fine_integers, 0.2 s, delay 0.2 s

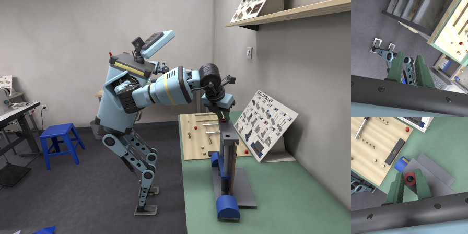R 524 -579 1091, 35 33 -88, 69 -72 0, 22. L 291 457 934, 20 -55 -81, 29 -76 58, 23. Base. Camera 338 -1248 1403, -1 91 -40, 100 -2 -7
52370,-57875,109106,-26715,-10701,-6846,2182,29143,45744,93433,24826,4573,1397,2330,0,0,0

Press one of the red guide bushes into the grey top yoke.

52485,-57937,108906,-26732,-10706,-6761,0,29189,45701,93425,24832,4575,1388,2330,3,2,1
